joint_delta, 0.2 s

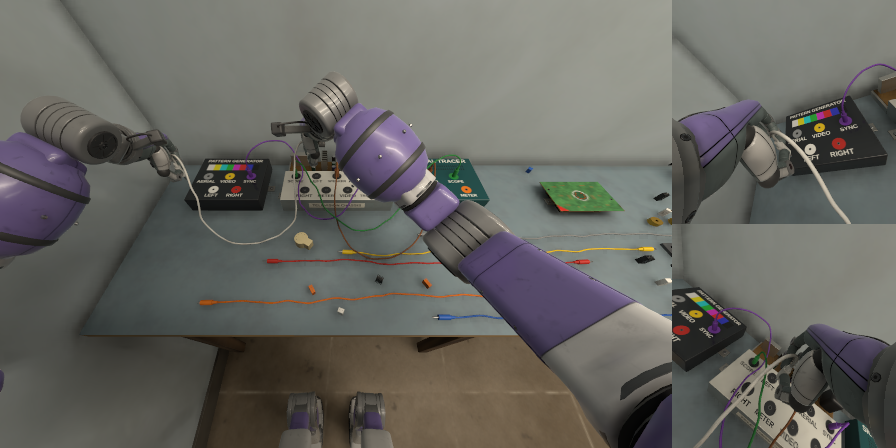R joints 76 4 -47 84 19 -82 39, 604 63 962, 6 8 -100, 98 21 7, 1, tips 17 35 106, 21 56 108, 6 45 62, -11 44 56. L joints 52 58 -22 105 40 -73 45, 552 366 960, 9 -5 -99, -95 -32 -7, 1, tips 18 -35 106, 18 -57 108, 6 -46 62, -10 -43 55. Torso joints 451. Base. Head 0 55. Camera 150 0 1325, 57 0 -82, 0 -100 0

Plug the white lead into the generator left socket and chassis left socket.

R514476504357505606459499t502512495i499489493m500500500r500500500 L540428457402454533468499t501492496i502508495m500500500r500500500
